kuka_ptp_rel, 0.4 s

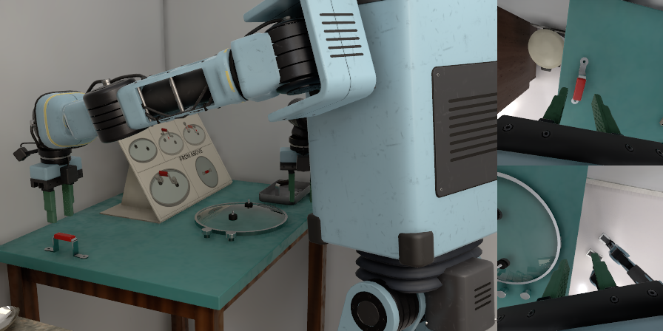R joints 56 29 -71 109 55 -98 -67, 361 -109 82, 1 -1 -100, -66 -75 0, 38. L joints 75 35 -72 42 75 -80 30, 578 422 93, 1 -1 -100, 42 -91 1, 41. Torso joints 519. Base. Camera -700 906 528, 76 -60 -24, -62 -78 0

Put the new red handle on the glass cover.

L: PTP_REL {A1 -3.34, A2 -2.72, A3 0.57, A4 -4.99, A5 -0.74, A6 4.32, A7 -1.84}
